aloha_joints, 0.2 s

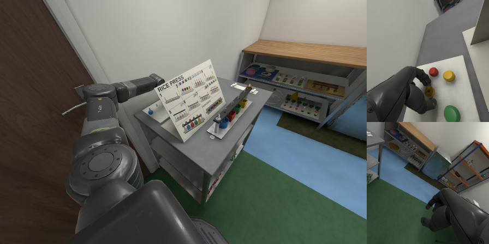R joints 140 71 -104 103 -89 82 -148, 474 -369 324, 0 0 -100, 100 0 0, 12, tips 14 28 125, 15 66 126, 6 43 74, -10 41 66, -22 39 60. L joints 86 83 -95 66 78 -42 28, 462 707 25, 0 0 -100, -80 -60 0, 43, tips 15 -18 124, 23 -76 125, 6 -76 125, -10 -40 66, -21 -39 59. Torso joints 230. Base. Head 50 41. Camera 96 66 520, 42 58 -70, 76 -64 -8
[1.493, 1.453, -1.655, 1.148, 1.367, -0.727, 0.484, 0.45, 0.015, -0.018, 0.124, 0.023, -0.076, 0.125, 0.006, -0.076, 0.125, -0.010, -0.040, 0.066, -0.021, -0.039, 0.059, 2.448, 1.237, -1.819, 1.798, -1.558, 1.434, -2.585, 0.12, 0.014, 0.028, 0.125, 0.015, 0.066, 0.126, 0.006, 0.043, 0.074, -0.010, 0.041, 0.066, -0.022, 0.039, 0.060, 0.230, 0.000, 0.000, 0.000, 0.874, 0.712]

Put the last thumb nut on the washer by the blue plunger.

[1.493, 1.452, -1.655, 1.148, 1.366, -0.728, 0.483, 0.32, 0.015, -0.026, 0.124, 0.023, -0.069, 0.125, 0.006, -0.067, 0.125, -0.010, -0.040, 0.065, -0.021, -0.039, 0.059, 2.448, 1.237, -1.819, 1.797, -1.559, 1.434, -2.585, 0.12, 0.015, 0.028, 0.125, 0.015, 0.066, 0.126, 0.006, 0.043, 0.074, -0.010, 0.041, 0.066, -0.021, 0.039, 0.059, 0.230, 0.000, 0.000, 0.000, 0.872, 0.712]
